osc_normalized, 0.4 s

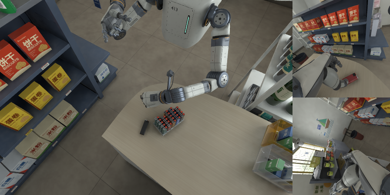R 428 -109 393, 46 88 10, 83 -39 -40, 72, tips 15 -12 123, 15 106 124, 6 43 74, -10 40 66, -21 39 60. L 455 50 44, -26 -27 -93, -61 79 -6, 27, tips 15 -18 125, 15 -75 126, 6 -43 73, -10 -41 64, -22 -40 58. Camera 801 283 833, -38 -28 -88, -55 83 -2

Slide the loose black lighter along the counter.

[0.000, 0.000, 0.000, 0.000, 0.000, 0.000, -0.49, 0.000, 0.000, 0.000, 0.000, 0.000, 0.000, 0.000, 0.000, 0.000, 0.000, 0.000, 0.000, 0.000, 0.000, 0.000, 0.536, 0.068, 0.113, 0.295, -0.473, -0.258, 0.47, 0.000, 0.000, 0.000, 0.001, 0.006, 0.000, 0.000, 0.000, 0.000, 0.000, 0.007, 0.006, 0.005, 0.007, 0.005]
